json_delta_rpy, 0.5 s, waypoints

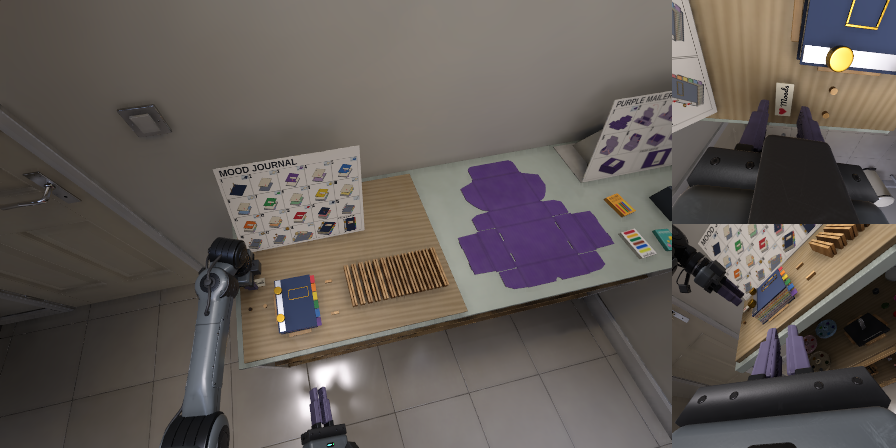R 173 46 871, 94 20 -26, 5 -87 -48, 13. L 469 251 873, 0 -1 -100, -99 -11 0, 40. Base. Head 0 62. Camera 224 0 1689, 47 0 -88, 0 -100 0

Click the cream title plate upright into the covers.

{"right": {"position": {"x": 0.1, "y": 0.0, "z": 0.0}}, "left": {"position": {"x": 0.1, "y": 0.3, "z": -17.5}, "rotation": {"roll": 0.2, "pitch": 0.1, "yaw": 6.1}}, "base": {"forward": 0.0, "left": 0.1, "turn_left": 0.0}}
